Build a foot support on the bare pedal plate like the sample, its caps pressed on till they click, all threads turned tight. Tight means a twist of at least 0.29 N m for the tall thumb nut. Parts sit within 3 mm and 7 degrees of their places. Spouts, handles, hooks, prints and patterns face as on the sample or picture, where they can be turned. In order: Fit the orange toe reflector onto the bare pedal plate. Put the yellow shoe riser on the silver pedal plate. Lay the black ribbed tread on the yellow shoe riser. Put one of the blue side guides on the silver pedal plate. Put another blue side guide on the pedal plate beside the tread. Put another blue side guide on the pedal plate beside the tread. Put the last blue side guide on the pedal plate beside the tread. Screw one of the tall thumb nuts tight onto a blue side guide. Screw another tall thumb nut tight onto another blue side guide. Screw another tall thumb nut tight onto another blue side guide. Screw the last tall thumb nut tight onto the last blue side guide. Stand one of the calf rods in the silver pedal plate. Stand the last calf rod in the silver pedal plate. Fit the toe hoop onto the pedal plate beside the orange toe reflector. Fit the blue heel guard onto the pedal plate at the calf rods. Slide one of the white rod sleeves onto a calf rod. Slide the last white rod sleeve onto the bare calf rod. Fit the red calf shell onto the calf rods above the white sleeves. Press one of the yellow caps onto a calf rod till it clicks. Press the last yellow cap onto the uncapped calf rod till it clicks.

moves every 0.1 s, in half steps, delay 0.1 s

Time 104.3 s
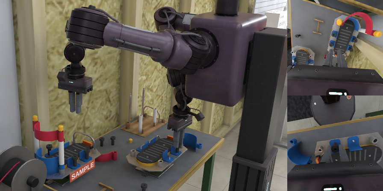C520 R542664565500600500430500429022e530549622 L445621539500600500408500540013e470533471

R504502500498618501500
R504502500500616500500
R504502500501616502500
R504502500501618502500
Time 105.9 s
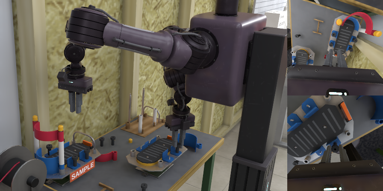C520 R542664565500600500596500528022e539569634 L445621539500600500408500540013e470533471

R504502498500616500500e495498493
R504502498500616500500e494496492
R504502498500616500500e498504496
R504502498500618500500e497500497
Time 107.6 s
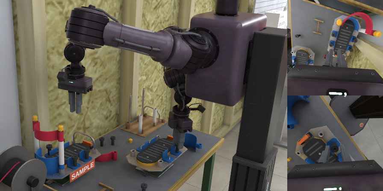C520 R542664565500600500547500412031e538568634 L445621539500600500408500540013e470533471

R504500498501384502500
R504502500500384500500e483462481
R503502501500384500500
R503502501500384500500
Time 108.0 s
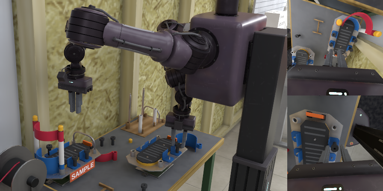C520 R542664565500600499598500479031e535560630 L445621539500600500408500540013e470533471

R504502500500382500500
R504502500501382502500e483462470
R504502500501384502500
R504502500502384499500
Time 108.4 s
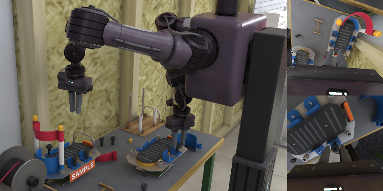C520 R542664565500600500571500571031e531551624 L445621539500600500408500540013e470534471

R503500501500384500500e494482485
R503502503500384500500e498490494
R503502503500384500500e500500500
R504502500500384500500e500502500
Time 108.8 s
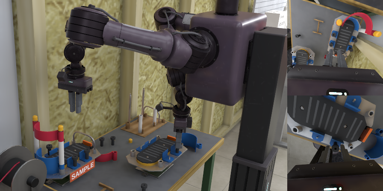C520 R542664565500600500501500600031e530548621 L445621539500600500408500540013e470533471

R504502500500384500500e499500498
R503502501500384500500e499500498
R503502501500384500500e499496498
R503502501500382500500e500502500
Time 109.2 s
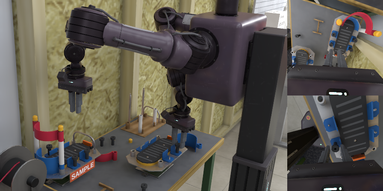C520 R542664565500600500417500556031e530548621 L445621539500600500408500540013e470533471

R503502501501382502500e499500498
R503502501500384500500e499498498
R504502500500384500500e500502500
R504502500500384500500e500500500
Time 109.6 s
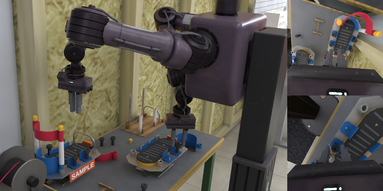C520 R542664565500600500402500481031e530548621 L445621539500600500408500540013e470533471

R503502501500384500500
R502502499500384500500
R504502498501392502469
R504502500501432502500
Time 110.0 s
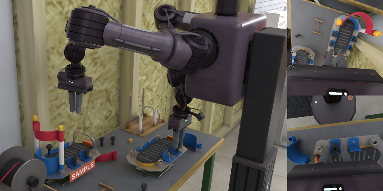C520 R542664565500600500452500412031e529544618 L445621539500600500408500540013e470533471

R503502501500476500500
hold
hold
hold
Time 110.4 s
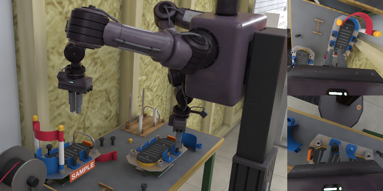C520 R542664565499600500481500402022e529542615 L445621539500600500408500540013e470533471

R503502501500500500500
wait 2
R503502501500548500500
R503502501500594500500
R503502501500610500500
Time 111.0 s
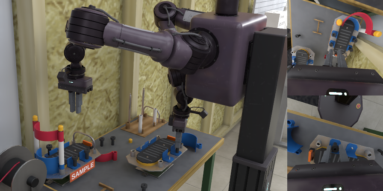C520 R542664565499600500467500405022e529543617 L445621538500600500408500540013e470533471

R503502501500610500500
R503502501500612500500
R504502500498612501500
R504502500498610501500
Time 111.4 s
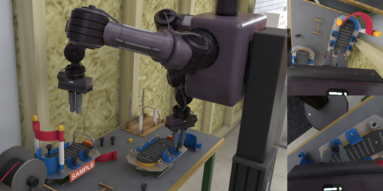C520 R542664565500600501404500472022e532553625 L445621539500600500408500540013e470533471

R504502500498610501500
R504502500498612501500
R504502500498612501500
R504502500498610501500
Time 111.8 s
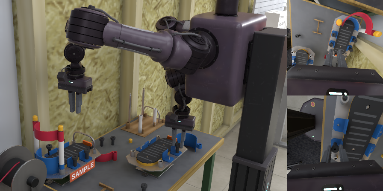C520 R542664565500600501410500544022e534559629 L445621539500600500408500540013e470533471

R504502500499610503500
R506502499501612502500e509526511
R506502499501612502500
R506502499501612502500e503514503
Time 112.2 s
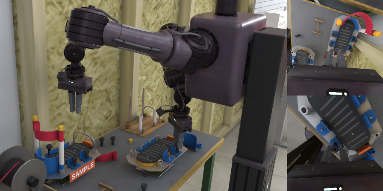C520 R542664565501600500473500596022e537566633 L445621539500600500408500540013e470533471

R506502499501610502500e497500497
R506502499501610502500e498504496
R506502499501604502500e492492492
R506502499501564502500
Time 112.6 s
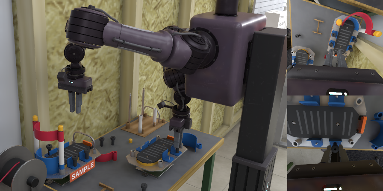C520 R542664565500600500554500584022e539569634 L445621539500600500408500540013e470533471

R506502498501522502500
hold
hold
R506502498501534502500
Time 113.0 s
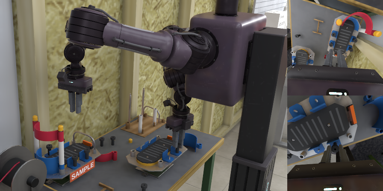C520 R542664565500600500576500564022e538568634 L445621539500600500408500540013e470533471

R506502498500570500500e501508497
R506502498500582500500e492490491
R506502498500584500500
R504502498500586500500e501510497
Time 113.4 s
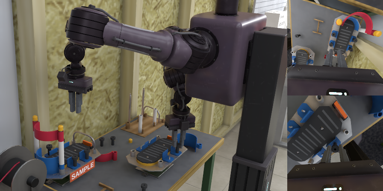C520 R542664565500600500596500528022e539568634 L445621539500600500408500540013e470533471

R504502498500578500500e492492491
R504502498500548500500
hold
hold
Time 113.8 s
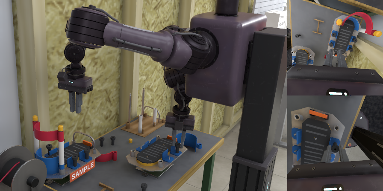C520 R542664565500600500597500475022e538568634 L445621539500600500408500540013e470533471

R504502498500500500500
hold
R504502498500506500500e493494490
R504502498500536500500
R504502498500568500500e502510499
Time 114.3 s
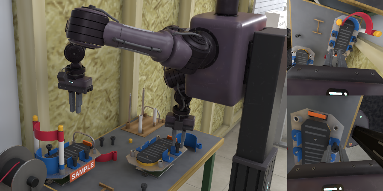C520 R542664565500600500596500472022e538568634 L445621539500600500408500540013e470533471

R504502498500582500500e494496492
R504502498500584500500
R504502498500586500500e504514498
R502502499500580500500
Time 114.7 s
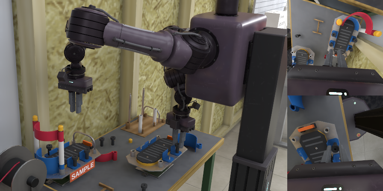C520 R542664565500600500566500425022e539569634 L445621539500600500408500540013e470533471

R502502499500548500500
R502502499500518500500
hold
hold
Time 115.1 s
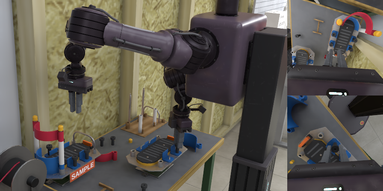C520 R542664565500600500532500405022e540572635 L445621539500600500408500540013e470533471

R502502499500498500510
R502502499500498500509
hold
hold
R504502500500492500500
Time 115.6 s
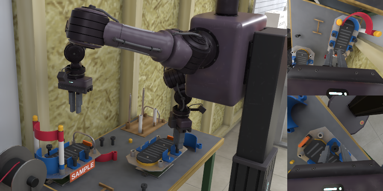C520 R542664565500600500532500405032e540572635 L445621539500600500408500540013e470533471

R504502500501450502500
R504500500501406502500e482470488
R504500500500388500500
R503502501500384500500e481462482
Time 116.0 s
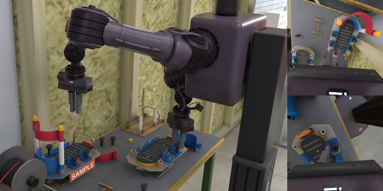C520 R542664565499600500564500423031e538569634 L445621539500600500408500540013e470533471

R505502502502382499500
R503502501501384502500
R504502500500384500500e483464481
R504502500500384500500
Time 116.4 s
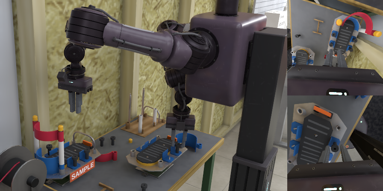C520 R542664565500600500600500501031e535561631 L445621539500600500408500540013e470533471

R504502500500384500500
R503502501500384500500e484460472 Le495506509
R503500501500384500500
R504502500500384500500
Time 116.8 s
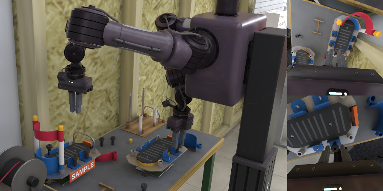C520 R542664565500600500563500578031e532553626 L445621539500600500408500540013e470533471

R504502500500384500500e493482483
R503502503501382502500e496490491
R503502501500384500500e499498498
R503502501500384500500e500500500
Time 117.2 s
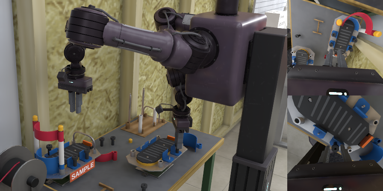C520 R542664565500600500479500598031e530548622 L445621539500600500408500540013e470533471

R503502501500384500500e500500500
R503502501500384500500e500500500
R504502500500382500500e499496498
R504502500500382500500e499502498
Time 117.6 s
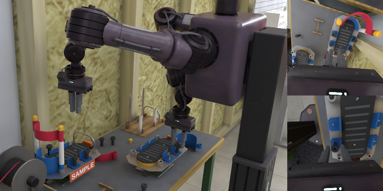C520 R542664565500600500411500546031e530548622 L445621539500600500408500540013e470533471

R503502501500384500500e499498498
R503502501500384500500e500502500
R503502501501384502500e499502498
R504502500500384500500e499500498
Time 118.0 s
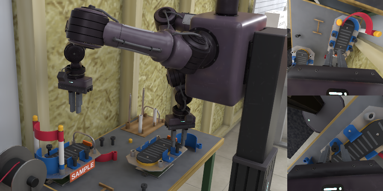C520 R542664565500600500409500460031e530548622 L445621539500600500408500540013e470533471

R504500500500384500500
R502502499500392500469
R502502499500432500500
R503502501500476500500
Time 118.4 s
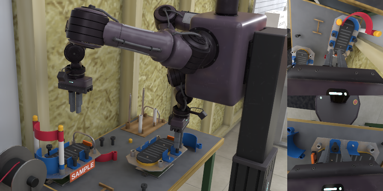C520 R542664565500600500471500404031e529545619 L445621539500600500408500540013e470533471

hold
R504502500
hold
hold
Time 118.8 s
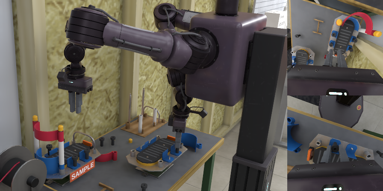C520 R542664565500600500481500402022e529544618 L445621539500600500408500540013e470533471

hold
R504502500500540500500
R504502500500580500500
R504502500500594500500
R504502500500594500500
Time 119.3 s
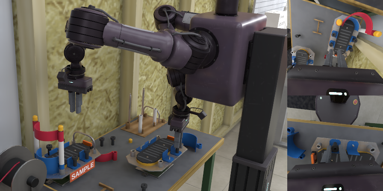C520 R542664565500600500453500412022e530547620 L445621539500600500408500540013e470533471

R504502500501594502500
R504502500500594500500
R504502500500596500500
R504502500500588500500
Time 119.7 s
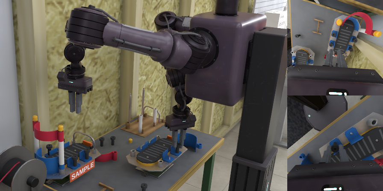C520 R542664565500600500407500464022e532554626 L445621539500600500408500540013e470533471

R504502500500554500500
hold
hold
R504502500500500500500
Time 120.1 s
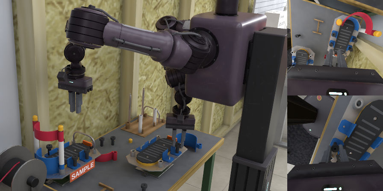C520 R542664565500600500400500506022e533558628 L445621539500600500408500540013e470533471

R504502500500508500500
R504502500500540500500
R504502500500574500500
R504502500500592500500
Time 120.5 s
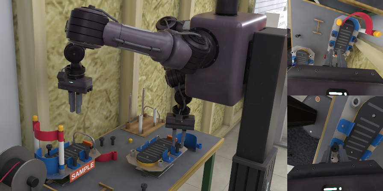C520 R542664565500600500402500519022e534559629 L445621539500600500408500540013e470533471

R504502500500594500500
R504502500500594500500
R504502500500594500500
R504502500500594500500
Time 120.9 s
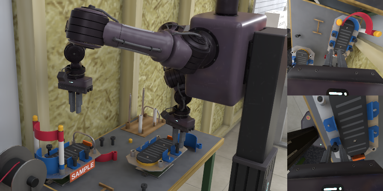C520 R542664565500600500438500578022e537565632 L445621539500600500408500540013e470533471

R504502500500588500500
R504502500500556500500
hold
hold
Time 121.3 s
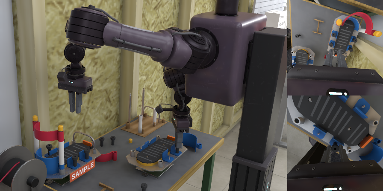C520 R542664565500600500492500600022e539570634 L445621539500600500408500540013e470533471

hold
R504502500500540500500e486478488
R504502500500580500500
R504502498500594500500e495496493
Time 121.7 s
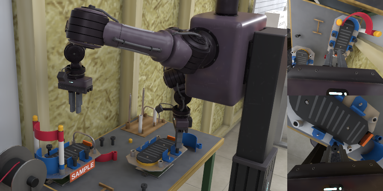C520 R542664565500600500505500600022e539569634 L445621539500600500408500540013e470533471

R504502500500594500500e493492494
R504502500500594500500
R504502500500594500500e500504500
R504502500500594500500e495496493
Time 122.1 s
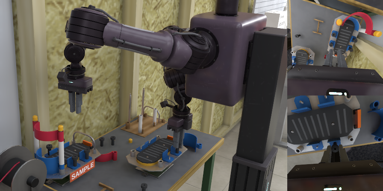C520 R542664565500600500569500572022e539569634 L445621539500600500408500540013e470533471

R504502500500588500500
R504502500500554500500
R504502500500520500500
hold
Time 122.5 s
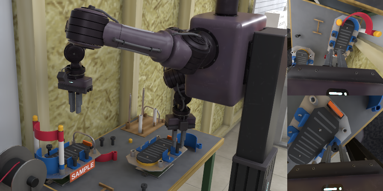C520 R542664565500600500598500521022e539570634 L445621539500600500408500540013e470533471

hold
R504502500500538500500e489482490
R504502500500578500500e491488489
R504502500500594500500e498502496
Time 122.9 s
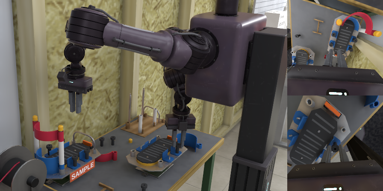C520 R542664565500600500600500508022e539569634 L445621539500600500408500540013e470533471

R504502500500594500500e496498495
R504502500500594500500
R504502500500596500500e496498495
R504502500500594500500e492490492
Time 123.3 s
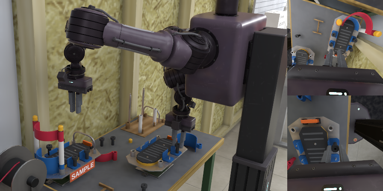C520 R542664565500600500581500441022e539570634 L445621539500600500408500540013e470533471

R504502500500588500500
R504502500500556500500
hold
hold
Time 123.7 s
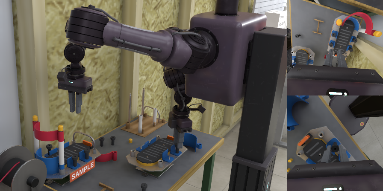C520 R542664565500600500535500406022e539570634 L445621539500600500408500540013e470533471

R504502500500502500500
R504502500500502500510
R504502500500500500509
hold
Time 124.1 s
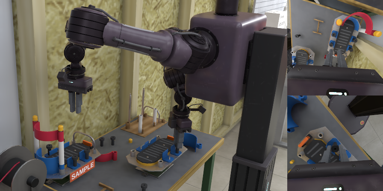C520 R542664565500600500532500405022e539570634 L445621539500600500408500540013e470533471

hold
hold
hold
R503502501500494500500
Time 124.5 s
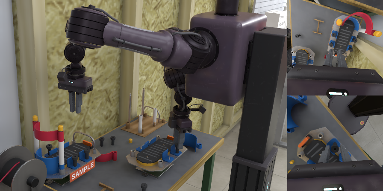C520 R542664565500600500533500405031e539570634 L445621539500600500408500540013e470533471

R502502499501462502500
R502502499501426502500e482474484
R503502501500410500500
R504502500500408500500
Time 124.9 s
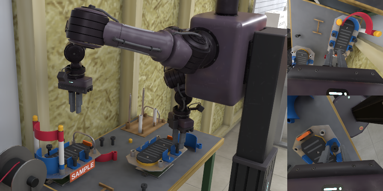C520 R542664565499600500565500424031e537566633 L445621539500600500408500540013e470533471

R504500500500410500500
R505500502500416500500e486470482
R504502500500448500500
R502502499500482500500
